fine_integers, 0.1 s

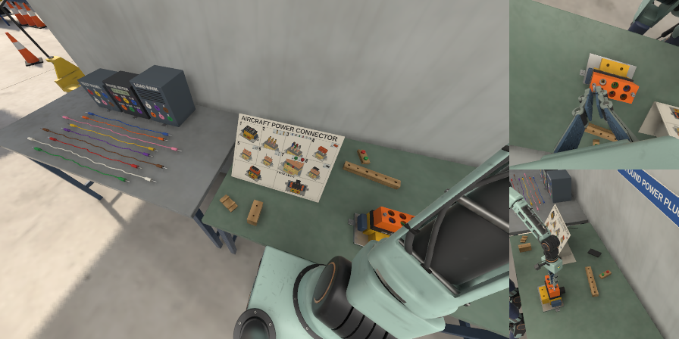R 344 -306 210, -1 -1 -100, -50 86 0, 8. Base. Camera -11 160 698, 55 20 -81, 33 -94 0
34429,-30601,20963,8169,-30195,43,839,0,0,0

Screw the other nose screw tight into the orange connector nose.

34429,-30600,20163,8174,-30194,41,0,3,5,2
